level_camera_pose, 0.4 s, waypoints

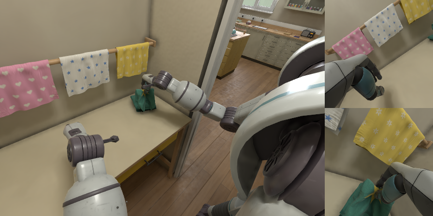R -48 583 928, -15 94 30, -40 -34 85, 0, tips 21 46 154, 30 68 156, 6 62 155. L -285 570 437, -24 94 25, 65 34 -68, 23, tips 21 -37 153, 29 -80 155, 6 -80 154. Base. Camera 1526, 7 61 79, 99 -12 0
R488646482485594530460466585000t500500500i500500500m500500500 L429642359476594525565534432023t500500500i500500500m500500500 B500500500

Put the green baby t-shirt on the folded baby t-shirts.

R484653490485594529460467585000t505539481i498472487m501487493 L429642359476594525564534432022
